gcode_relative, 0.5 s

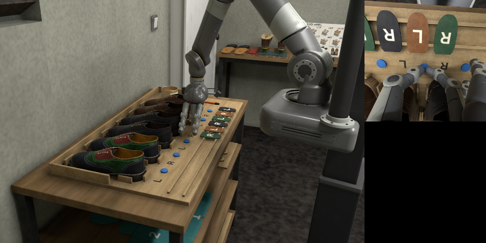R 511 -88 56, 0 0 -100, -20 98 0, 3, tips 0 -14 176, 30 111 168, 0 12 178, -30 111 168. Base. Camera -135 1151 641, 46 -80 -39, -86 -50 2

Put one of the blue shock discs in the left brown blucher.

G91 G1 X16.1 Y-6.8 Z89.1 A-0.1 B-0.1 C-13.4 S0.5
